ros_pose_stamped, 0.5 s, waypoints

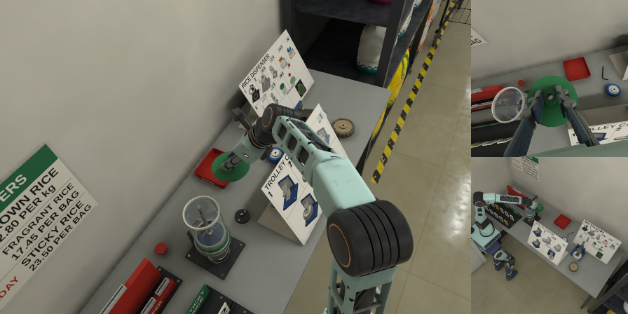R 484 -294 1251, 58 5 -81, 5 -100 -2, 29. Base. Camera 55 163 2046, 41 -47 -78, -84 -52 -13
pose: {position: {x: 0.4836, y: -0.2944, z: 1.2505}, orientation: {x: -0.951, y: -0.023, z: -0.308, w: 0.018}}
gripper: {position: 0.0294}
base: {forward: 0.0000, left: 0.0000, turn_left: 0.000}

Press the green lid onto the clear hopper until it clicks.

pose: {position: {x: 0.5058, y: -0.1575, z: 1.2562}, orientation: {x: -0.895, y: -0.283, z: -0.326, w: 0.113}}
gripper: {position: 0.0237}
